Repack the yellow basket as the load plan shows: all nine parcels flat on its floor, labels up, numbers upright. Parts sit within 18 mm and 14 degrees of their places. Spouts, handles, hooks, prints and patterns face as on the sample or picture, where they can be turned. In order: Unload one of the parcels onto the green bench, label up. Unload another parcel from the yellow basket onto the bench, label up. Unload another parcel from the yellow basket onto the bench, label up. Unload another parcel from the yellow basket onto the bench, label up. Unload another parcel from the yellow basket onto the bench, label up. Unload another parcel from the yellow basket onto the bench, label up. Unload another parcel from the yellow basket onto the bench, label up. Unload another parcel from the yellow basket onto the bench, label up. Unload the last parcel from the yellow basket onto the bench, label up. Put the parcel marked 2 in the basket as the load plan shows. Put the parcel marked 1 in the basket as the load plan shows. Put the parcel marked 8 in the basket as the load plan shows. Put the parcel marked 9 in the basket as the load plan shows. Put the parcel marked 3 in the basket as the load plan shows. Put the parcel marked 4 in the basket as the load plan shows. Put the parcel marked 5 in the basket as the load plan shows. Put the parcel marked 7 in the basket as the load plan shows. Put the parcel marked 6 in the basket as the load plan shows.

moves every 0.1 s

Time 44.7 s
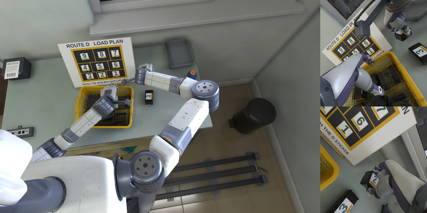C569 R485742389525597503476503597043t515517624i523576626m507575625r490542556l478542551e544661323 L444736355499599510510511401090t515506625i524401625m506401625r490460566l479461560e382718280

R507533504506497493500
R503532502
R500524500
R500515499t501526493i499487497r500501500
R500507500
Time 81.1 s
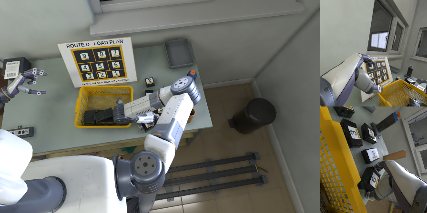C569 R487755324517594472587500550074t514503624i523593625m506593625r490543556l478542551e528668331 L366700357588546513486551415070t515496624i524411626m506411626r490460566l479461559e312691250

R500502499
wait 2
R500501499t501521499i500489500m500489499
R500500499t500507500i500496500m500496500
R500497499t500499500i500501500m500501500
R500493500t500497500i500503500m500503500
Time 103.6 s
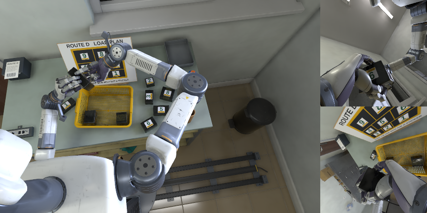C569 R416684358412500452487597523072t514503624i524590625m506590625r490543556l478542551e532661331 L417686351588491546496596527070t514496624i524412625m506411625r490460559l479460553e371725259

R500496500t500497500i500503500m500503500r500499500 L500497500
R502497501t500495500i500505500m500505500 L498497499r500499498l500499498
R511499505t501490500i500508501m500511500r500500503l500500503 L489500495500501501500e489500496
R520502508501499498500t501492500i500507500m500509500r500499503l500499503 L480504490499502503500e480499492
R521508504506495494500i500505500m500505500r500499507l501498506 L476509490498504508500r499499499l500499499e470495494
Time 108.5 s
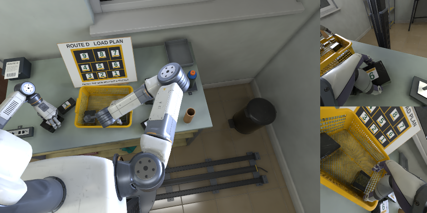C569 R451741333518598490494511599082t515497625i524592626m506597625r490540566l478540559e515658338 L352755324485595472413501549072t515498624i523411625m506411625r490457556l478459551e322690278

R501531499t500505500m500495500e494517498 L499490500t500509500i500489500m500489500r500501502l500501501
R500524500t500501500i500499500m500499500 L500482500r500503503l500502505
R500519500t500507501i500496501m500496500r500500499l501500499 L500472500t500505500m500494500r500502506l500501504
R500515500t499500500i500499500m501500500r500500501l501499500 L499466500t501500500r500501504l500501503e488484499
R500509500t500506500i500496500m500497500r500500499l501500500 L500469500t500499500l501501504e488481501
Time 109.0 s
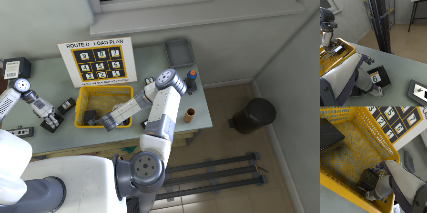C569 R451755333518598491493510599072t515503625i524590626m506591625r490540565l479539559e513665337 L352744324485595472413500549093t515507624i524400625m506400625r490460561l478460555e319685277

Rt500511500i500495500m500495500r500500497l500500498 L500477500r500500502l501501504e491485501
Rt500499500i500502500m500501500r500500501l500500501 L500488500r500500502l501500504
Rm500502500r500500501l500500501 Lr500500502
Rt500493499i500504500r500500502 Lr500500502
Rt500497499 Lr500500502
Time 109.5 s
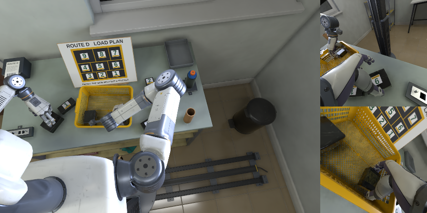C569 R451756333518598491493510599073t515503625i524591625m506591625r490540566l479539560e513666337 L352738324485595472413500549092t515507624i524400625m506400625r490460564l479461559e316681278

Rt500502500i500496500m500495500 Lt500494500i500506500m500505500r500500502
Rt500505500 L502498502499498497500
R500500499t500505500i500496500m500495500 L504495505499496495500t500495500i500505500m500505500
Rt500504500i500496500m500495500 L507492508498493492500t500497500
R500500499t500504500i500495500m500495500 L509490510498491489500t500490501i500506501m500505500r500500498l500500498
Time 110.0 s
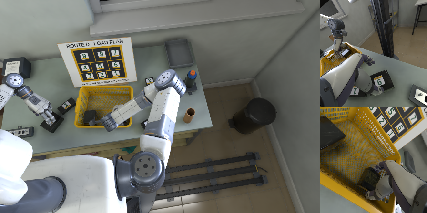C569 R451756333518598491493510599065t515506624i524587626m506586625r490540566l479539560e513666337 L354736326493595470411507544080t515500624i523406625m506405625r490460566l479461560e317682278

Rt500499500m500500499 L510489510497490488500t500499500i500501500m500501500r500500501l500501500
R500500499t500501500i500500499m500499500 L510489511497489487500r500500501l500500501
Rt500512500i500496500m500495499r500500499l500500499 L510489511497489487500l500500501
R500500499t501523499i499492500m500490499r500500497l500500497 L510489511497489487500
Rt502528497i499487500m500487498l501500497 L511489511497489488500
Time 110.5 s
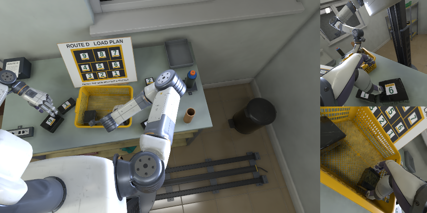C569 R451756333518598491493510599062t515507625i524585625m506585625r490540566l479539559e513666337 L360730331518592466408528527077t515499624i524407625m506407625r490460566l479461560e319684279

R501498499i499487499r500500497 L511489511497489488500
R501488499i499486499m500485497r500500497l501501498 L510489510497490487500
R500475500t501526496l500500498e504484503 L510489510497490487500
R499461501r500500497l500500498e506473505 L511489510497489488500
R498453503499501502500r500500497l500500498e511470503 L511490510497489488500
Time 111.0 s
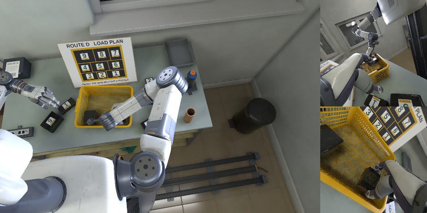C569 R451746333518598491493510599061t515509625i524584625m507585625r490540561l479540555e514660338 L367724338547582468415552506077t515499624i523407625m506407625r490460566l478461560e321688279

R495456507498503507500e520474499 L510490510497489487500
R491463511496505513500r500501497l500501498e525481494 L511490510497489487500
R488472515495506517500e527486492 L512489510498489488500
R488480516495506518500 L512490510498490488500
R488483516496506518500r499501499l500501499 L511490510497490487500
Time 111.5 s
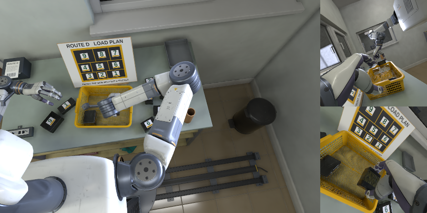C569 R446730337497599485498515599061t515509625i524584625m507585625r490541557l479541552e526651336 L373718343568569475427568489077t515499624i523407625m506406625r490460566l478461560e323693276

R487483517496506518500 L511490510497489487500e504508493
R487484516495506518500 L511490509497489487500
R487483516495507519500r500502499 L512490509497489487500e508514490
R487484516495507519500 L512491509497490487500e513520490
R487484516495507518500 L512490509497490487500e517523489
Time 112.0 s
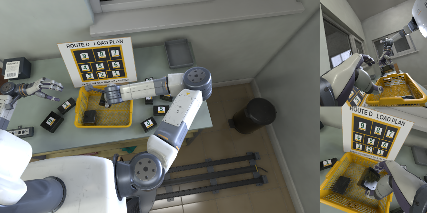C569 R437720346460589478503525597061t515509625i524584625m507585625r490543556l478542551e536651330 L380711349587547488451583472077t515499624i523407625m506406625r490460566l478461560e327699272

R487484515495506518500 L512490510497489488500e519523488
R487484516496506519500 L512491509497489488500e521523488
R487485515496506519500 L512491509497489487500e523523488
R487485515495507518500 L513490509497489487500e526523488
R487485515495507518500 L513490509497489487500e528522489
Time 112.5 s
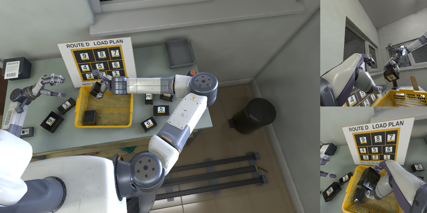C569 R429711354432569477504535594061t515509625i524584625m507585625r490543556l478542551e541655327 L387705355596526504478589460077t515499624i523407625m506406625r490460566l478461560e338711266

R487485516496507518500 L513491509497489487500e527520489
R486485515496506518500 L513491509497489487500e529519490
R486484514495506518500 L514490509497490488500e533518491
R486485514495506518500 L518491510498491489500
R486487514496506518500 L523492510498492490500
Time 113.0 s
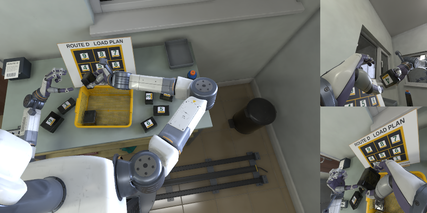C569 R420701362411541481502544590061t515509625i524584625m507585625r490543556l478542551e542661325 L395699360598505521506589454077t515499624i523407625m506406625r490460566l478461560e354721261

R489489512496505515500 L524495509499495494500
R492492508497504510500 L521498506499497497500
R496495504499503505500 L513499503
R498498501500501502500 L505501500500500500500
L500500500
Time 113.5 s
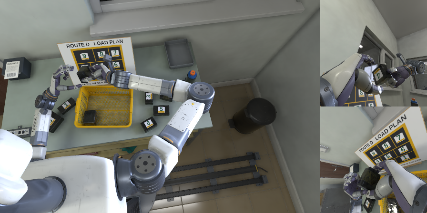C569 R417697366404526486500548588061t515509625i524584625m507585625r490543556l478542551e540667325 L403698363596499526514587453077t515499624i523407625m506406625r490460566l478461560e362723261

hold
hold
hold
L511497504500500501500t500495500i500506500m500505500
L522494507499501501500
L523495507499501501500t500495500i500506500m500505500
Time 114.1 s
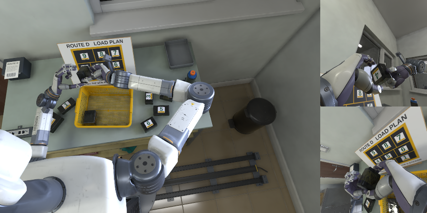C569 R416697366404526485500548588061t515509625i524584625m507585625r490543556l478542551e540667325 L406697364597500526512588453072t515497624i523410625m506409625r490460566l478461560e363723263

L518499505t500495500i500505500m500505500e504500505
L509500502t500495500i500505500m500505500
L502500500t500495500i500505500m500505500
Lt500496500i500505500m500505500
Rt503526496m499486497 Lt500496500i500501500m500505500
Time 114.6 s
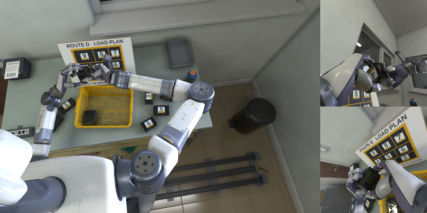C569 R416697366404526485499548588061t515509624i524584625m507585625r490543556l478542551e540667325 L412696366597501525512587453057t515490624i524418625m506417625r490460566l478461560e365723264

Lt500501500m501500500
Lt501491500i500505500m500504499r500500499l500500499
Lt501481498i499510499m500509498r500500497l501500497
Lt501473495i499514498m500513497
L500500500r500500497l501499497
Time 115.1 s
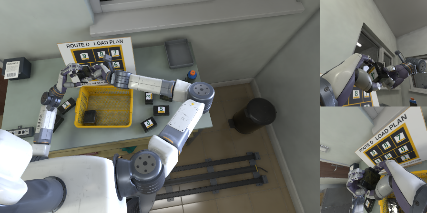C569 R416697366404526485499548588061t515509624i523584625m506584625r490543556l478542551e540667325 L412696366597501525512587453053t515487624i523419625m506418625r490460564l479461558e365723264

Lt501474495i499515498m500514497r500500497l501500497
Rt502520498i500490499m500489498 Lr500500497l501500498
R500499500t500507500i500497500m500496500 L500499500r500500497l500500498
R500498500t500499500i500501500m500501500 L500498500r500500497l500500498
R500497500t500497500i500503500m500503500 L500497500
R502496500t500495500i500505500m500505500 L498497500m499514497r500499497l500499498
